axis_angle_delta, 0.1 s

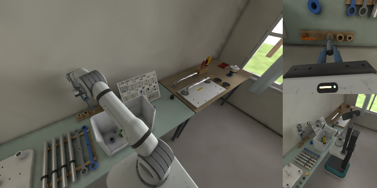R 742 194 201, -1 0 -100, -12 99 0, 20. Base. Head -32 45. Camera -7 107 848, 60 -37 -71, -53 -85 0

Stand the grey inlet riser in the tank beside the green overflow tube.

position: 0.0 0.0 0.5; rotation: 0.25 -0.97 -0.02 0.1; gripper: 0.0
base: 0.0 0.0 0.0
head: 0.1 0.0
